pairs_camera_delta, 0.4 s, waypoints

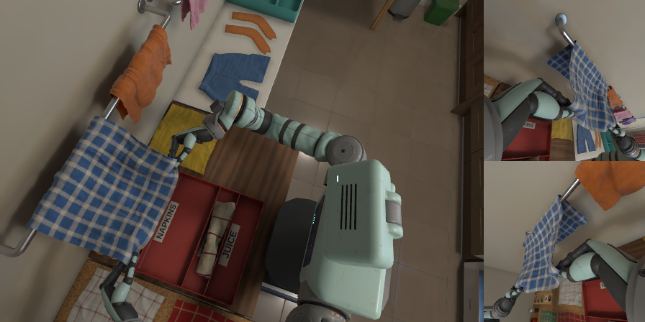R -157 8 619, -32 87 -38, -89 -14 43, 0, tips 10 38 103, 18 40 105, 3 40 106. L -224 194 542, 31 -87 38, 89 13 -43, 0, tips 13 -33 106, 19 -43 106, 4 -35 103. Base. Camera 1024, 8 -37 -92

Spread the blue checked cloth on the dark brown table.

R: position x=-3 y=+0 z=+1 thumb thumb_x=+8 thumb_y=+34 thumb_z=-22 index index_x=-3 index_y=-23 index_z=-14 middle middle_x=+2 middle_y=-14 middle_z=-9 | L: position x=-3 y=+0 z=+1 thumb thumb_x=+5 thumb_y=-41 thumb_z=-25 index index_x=-5 index_y=+27 index_z=-16 middle middle_x=+1 middle_y=+9 middle_z=-6 | base forward=-34 left=-1 turn_left=+0.1
